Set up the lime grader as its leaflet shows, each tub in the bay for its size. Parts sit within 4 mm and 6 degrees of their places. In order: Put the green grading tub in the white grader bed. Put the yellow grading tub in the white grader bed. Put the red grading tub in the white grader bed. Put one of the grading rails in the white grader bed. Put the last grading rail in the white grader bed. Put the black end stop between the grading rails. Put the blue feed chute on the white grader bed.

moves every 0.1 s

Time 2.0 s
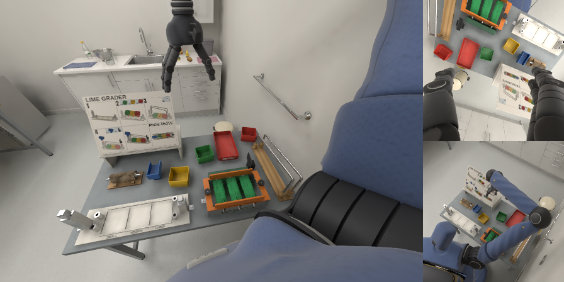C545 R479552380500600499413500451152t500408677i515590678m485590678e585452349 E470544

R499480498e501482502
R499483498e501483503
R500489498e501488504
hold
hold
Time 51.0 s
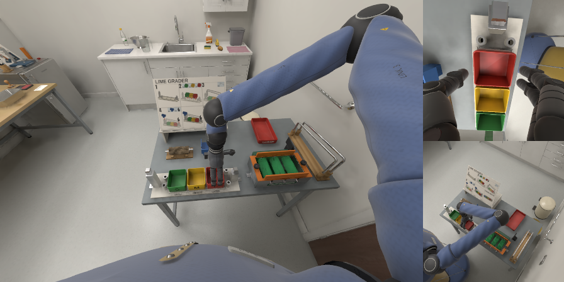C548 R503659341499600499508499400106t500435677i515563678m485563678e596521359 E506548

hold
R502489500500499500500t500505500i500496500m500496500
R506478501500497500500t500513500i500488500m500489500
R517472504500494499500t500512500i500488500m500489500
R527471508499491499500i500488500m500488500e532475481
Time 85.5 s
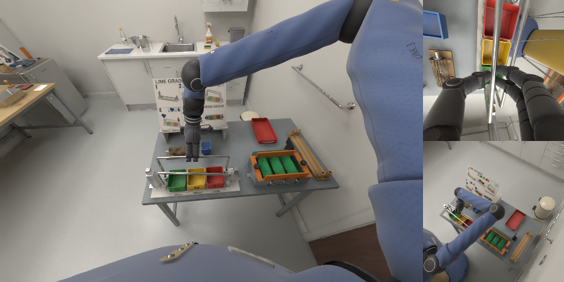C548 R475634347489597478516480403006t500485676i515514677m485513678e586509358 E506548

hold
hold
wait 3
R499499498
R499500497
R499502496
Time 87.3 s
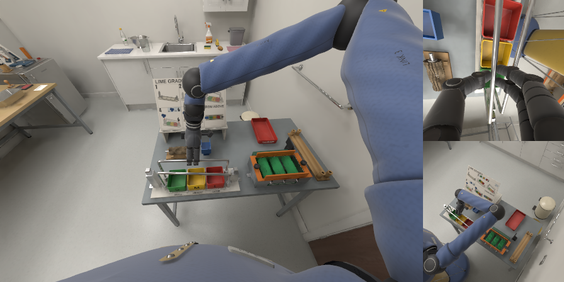C548 R475640346489597478516480403006t500485676i515514678m485513678e586513359 E506548

R499503499
R499503499
R499504499
R499504499
R499504499
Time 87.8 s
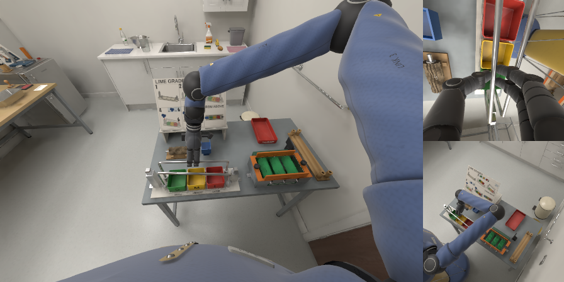C548 R475642346489597478516480403006t500485676i515514678m485513678e585515360 E506548

R499504499
R499504499
R499504499
R499504499
R499503500
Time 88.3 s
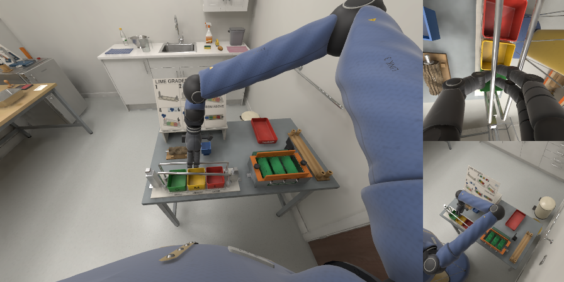C548 R475645346489597478516480403006t500485676i515514677m485513678e585517361 E506548

R499502500
R500501499
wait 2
Rt500515493i500488495m500487494
R500500499t500505498i500496499m500495499
R500499499t500499500i500501500m500501500
Rt500498500i500502500m500502500
R500498499t500497500i500503500m500503500
R499496499t500496500i500504500m500504500
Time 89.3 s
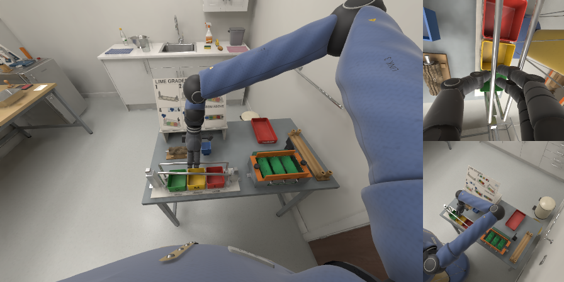C548 R476645346489597478516480403012t500482676i515517678m485516679e585518361 E506548

R499490499t500488500i500512500m500513500
R500483499t500481500i500519500m500520499
R507477502501498500500t500482500i500519500m500519499
R517476504501495501500
R531482509502492501500i500506500m500506500e529483487
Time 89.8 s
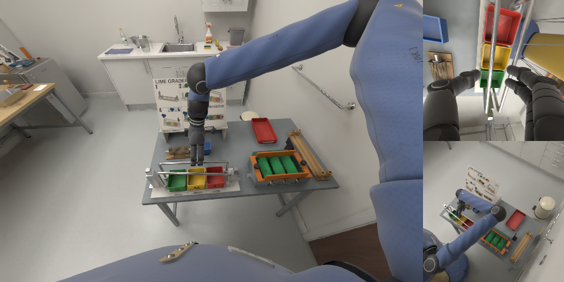C548 R481635348489597479520482404054t500461676i515538678m485537678e590511358 E506548

R542490513503489501500e535484484
R547495515503487501500e538488483
R548498514503487501500e538492483
R548500515503487501500e537493482
R548502514503487500500
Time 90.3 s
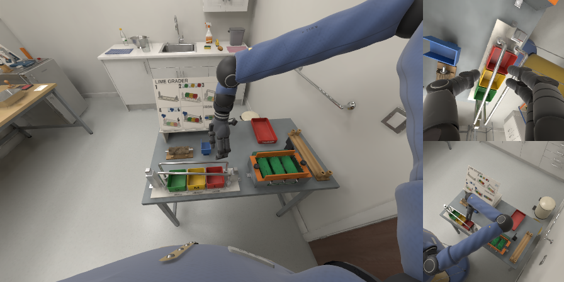C548 R507634356490598483543488411055t500460676i515538678m485538678e610504348 E506548

R548503514504487500500
R548503515504487500500
R549504515503487500500e531497481
R548504515503487500500e529496481
R548504515504487500500e528497480
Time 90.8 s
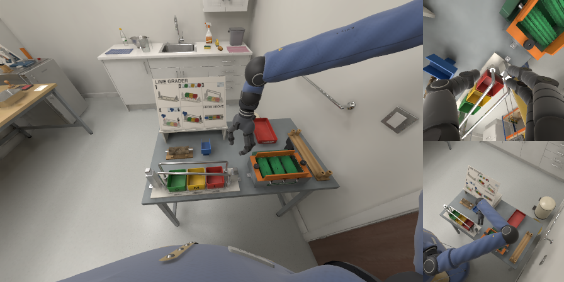C548 R534637365492599486564495423055t500460676i515538678m485538678e628503338 E506548

R548504515504487499500
R548504514503487499500
R548504515503487499500
R548504515503487500500e528511481
R548503515503487500500e532518480
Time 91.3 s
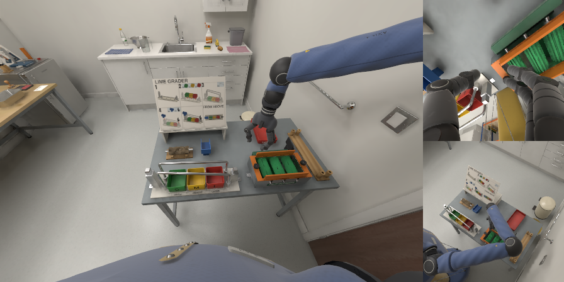C548 R561640374494599490581499441056t500460676i515538678m485538678e643504326 E506548

R548504514503487499500
R548504514503487499500e527518481
R548503515503487499500e527521481
R548504515503487499500
R547504515503487498500
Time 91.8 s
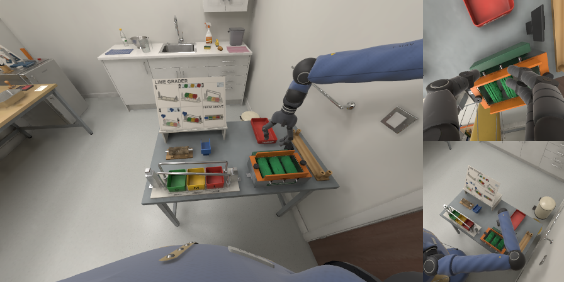C548 R587643382496600494593501463056t500460676i515538678m485538678e658513315 E506548

R547504515503487498500
R547503514503487498500
R546503514503487499500e517515484
R542503512503488499500e516518486
R538504511502490498500
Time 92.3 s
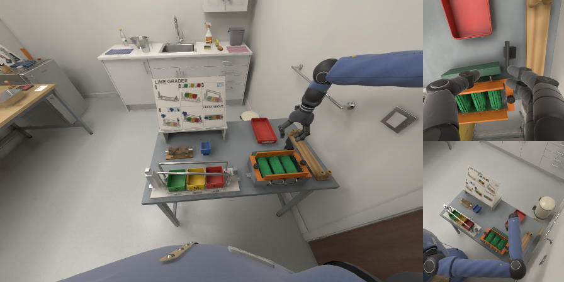C548 R612646390498600498599502486056t500460676i515538678m485538678e666518307 E506548

R531501510502492498500
R525501508502493498500
R520500506502494499500
R516500504501495499500
R508499502
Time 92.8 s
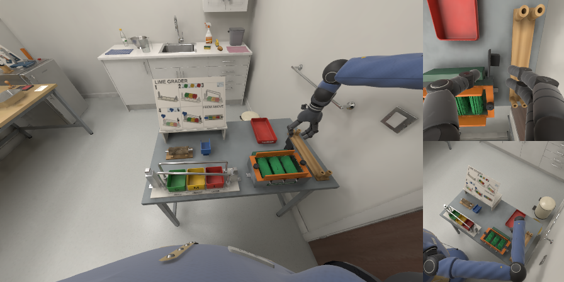C548 R625647394500600499600500498056t500460676i515538678m485538678e669520303 E506548

hold
hold
hold
hold
hold
R499510501501500500500
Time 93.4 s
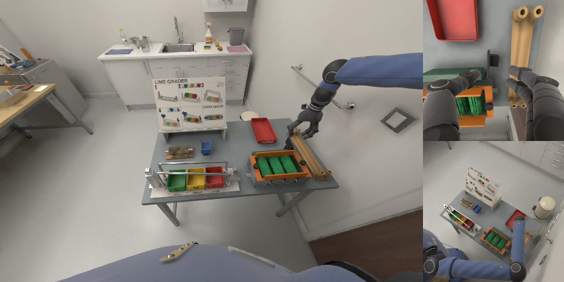C548 R625647394500600500600500498056t500460676i515538678m485538678e669519303 E506548

R499521503
R499531502e502527507
R499536501e503531506
R500537499
R499531499
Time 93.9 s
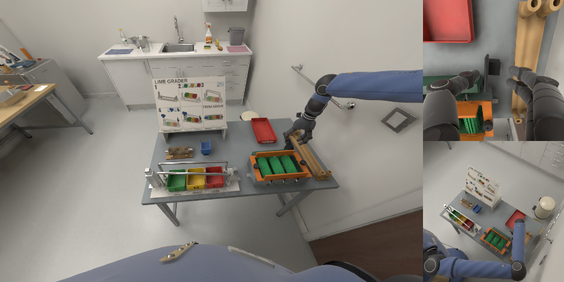C548 R625664395500600500600500498056t500460676i515538678m485538678e669530307 E506548

R498526498
R499522498
R499516499
R499512499
R499505500
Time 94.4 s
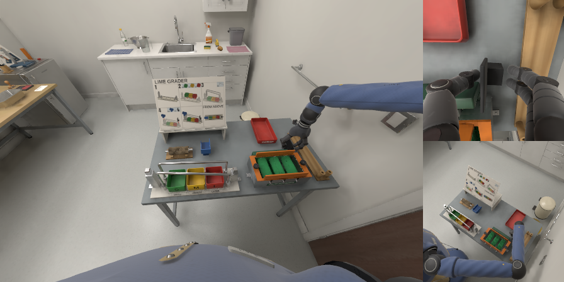C548 R625676395500600500600500498056t500460676i515538678m485538678e668537310 E506548

hold
R499498499
hold
hold
Rt500508500i500492500m500492500
Rt500512500i500488500m500488500
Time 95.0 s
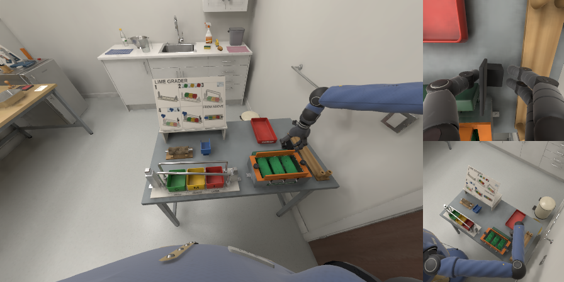C548 R625676395500600500600500498053t500462676i515537678m485537678e668537310 E506548

Rt500512500i500488500m500488500
Rt500502500i500498500m500498500
Rt500508497i500495498m500494498
Rt500515494i500489496m500489496
Rt500521492i500484495m500484495
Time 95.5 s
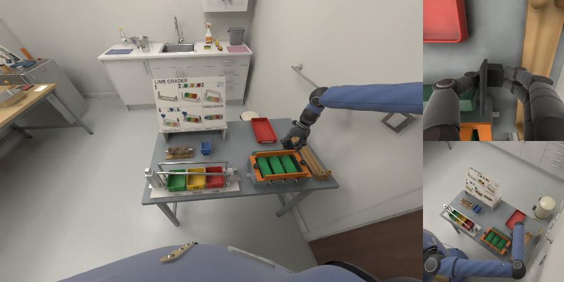C548 R625676395500600500600500498033t500472676i515528677m485528677e668537310 E506548

Rt500519494
R499492499m500484496
R498483499i500485496
R496471498
R493461496
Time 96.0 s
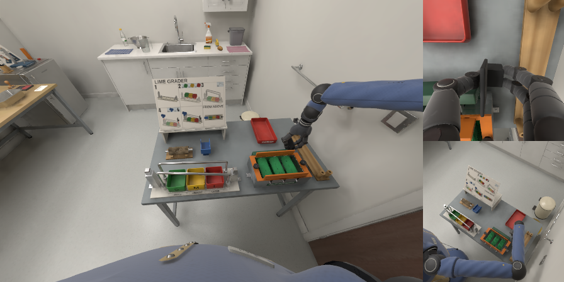C548 R624670395500600501600500498032t500473676i515527677m485527678e669534308 E506548

R486455492e502480492
R478454488e500478494
R470456484499499500500e499481496
R464462480e497484499
R459469478499499500500e496487501
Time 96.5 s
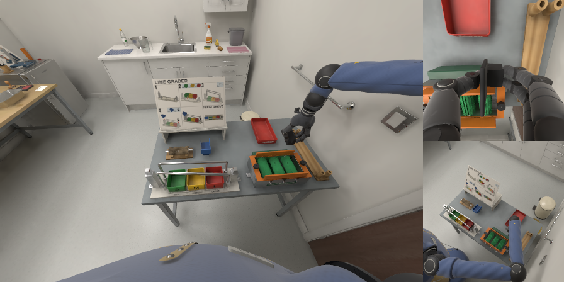C548 R612648388500600501600500498032t500473676i515527677m485527678e670523304 E506548

R455473477e494487504
R453478475499498501500e492489507
R451482474e490491510
R451486474e487491513
R451489474499498500500
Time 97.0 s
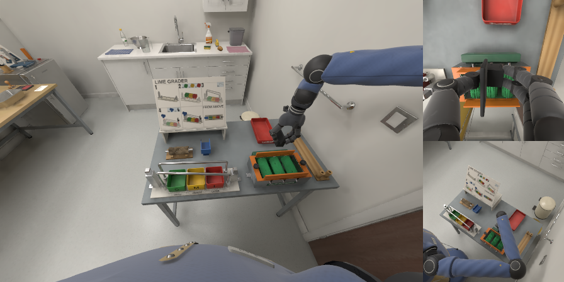C548 R590638377500600501600500500032t500473676i515527677m485527678e665516308 E506548

R450490473
R449491473499498501500
R450492473
R450493473499499501500e478493522
R450495473499498501500e475491523
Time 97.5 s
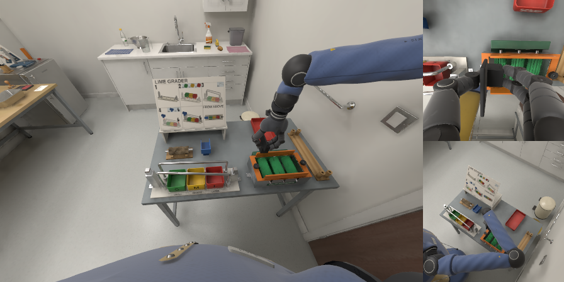C548 R562633361500600501600500503032t500473676i515527677m485527678e654512319 E506548

R450496474
R451499474
R453502475499498500500
R458507477e471502526
R464511481500499501500e474506522
